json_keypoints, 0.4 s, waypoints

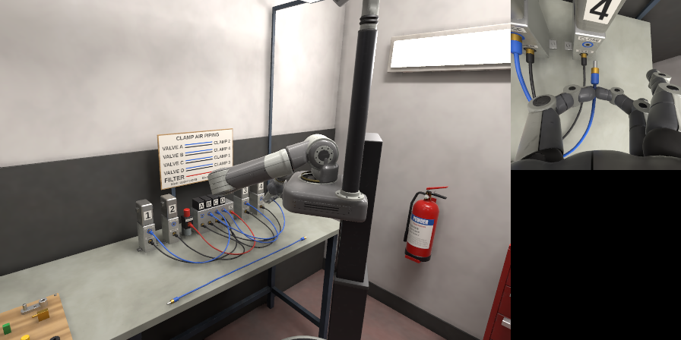R 329 -405 120, 29 -50 -82, -57 -77 27, 0, tips 0 -13 158, 30 95 177, 0 7 162, -30 95 176. Base. Camera -36 1106 720, 29 -92 -27, -95 -30 2
{"arm": {"points": [294.0, -345.3, 218.4, 335.0, -397.2, 117.8, 323.5, -412.7, 123.1], "thumb": [0.0, -13.0, 158.3], "index": [30.3, 95.0, 176.6], "middle": [0.0, 7.4, 161.5], "ring": [-30.3, 94.9, 176.1]}, "base": [0.0, 0.0, 0.000]}

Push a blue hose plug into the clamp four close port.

{"arm": {"points": [309.3, -351.1, 200.3, 352.4, -400.9, 99.5, 341.5, -416.8, 104.7], "thumb": [0.0, 5.0, 146.3], "index": [30.3, 93.0, 176.6], "middle": [0.0, -21.6, 139.5], "ring": [-30.3, 92.9, 177.1]}}
